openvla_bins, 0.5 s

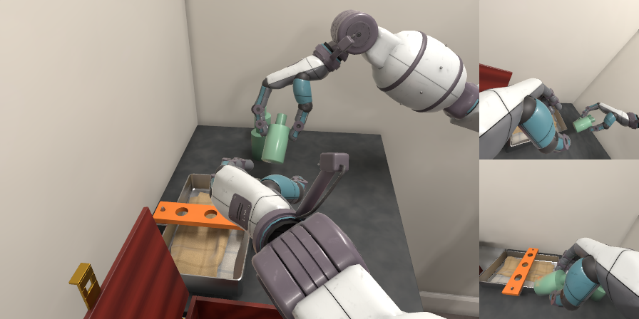R 83 -65 868, -15 97 18, -94 -20 29, 39, tips 21 25 153, 31 86 155, 6 83 154. L 45 27 608, 38 -14 92, 92 20 -35, 61, tips 21 -17 153, 30 -99 155, 6 -99 155. Base. Camera 622, -3 -82 -57

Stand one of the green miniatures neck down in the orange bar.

151 127 95 60 120 153 50 129 128 127 128 128 128 128 128 128 133 122 137 128 128 128 132 128 128 128 128 128 128 128 128 128 128 128 128
